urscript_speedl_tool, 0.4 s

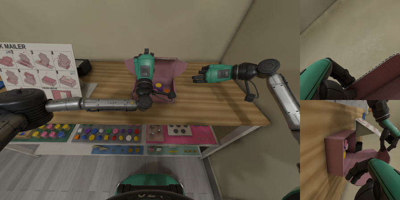R 259 314 422, -18 62 76, -98 -4 -20, 42, tips 15 18 124, 23 75 125, 6 75 126, -10 40 66, -21 39 60. L -3 212 437, 2 19 98, 1 98 -19, 0, tips 14 -40 124, 24 -52 125, 5 -53 125, -10 -43 56, -22 -42 51. Base. Head 0 41. Camera 439, 0 75 66, 100 0 0

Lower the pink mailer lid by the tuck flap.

speedl(in_tool([0.000, 0.000, 0.000, 0.00, 0.00, 0.00]), a=5) # right
rq_move(144) # right
set_thumb([0.000, 0.000, 0.000]) # right
set_index([0.000, 0.000, 0.000]) # right
set_middle([0.000, 0.000, 0.000]) # right
set_ring([0.000, 0.000, 0.000]) # right
set_little([0.000, 0.000, 0.000]) # right
speedl(in_tool([0.001, -0.049, 0.006, -1.06, 0.01, 0.01]), a=5) # left
rq_move(255) # left
set_thumb([-0.006, 0.067, 0.034]) # left
set_index([0.012, -0.042, 0.020]) # left
set_middle([0.001, -0.027, 0.015]) # left
set_ring([0.000, 0.000, 0.000]) # left
set_little([0.000, 0.000, 0.000]) # left
set_base([0.000, 0.000, 0.000])
set_head([0.00, 0.00])
